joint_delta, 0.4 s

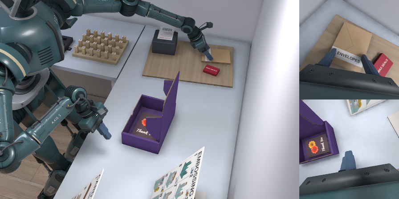R joints 50 56 -55 133 47 -92 71, 428 -214 125, 50 -1 -87, -10 -99 -5, 0. L joints 77 42 -97 35 84 -38 23, 683 523 37, 55 22 -81, 37 -93 0, 78. Torso joints 372. Base. Camera 812 -980 1170, -20 68 -71, 95 30 2

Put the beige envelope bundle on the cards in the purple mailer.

R502498501499502497500501 L544535444573540372576500 T499 B500500500
